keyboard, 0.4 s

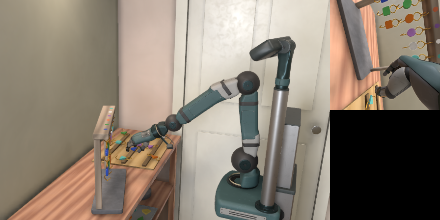R -123 676 1546, -38 81 46, -90 -21 -37, 24, tips 15 20 124, 15 74 125, 6 43 74. Base. Camera 798, 1 30 96, 100 -3 0

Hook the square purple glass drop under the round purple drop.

> d2 f27 w104 k21 e25 j9
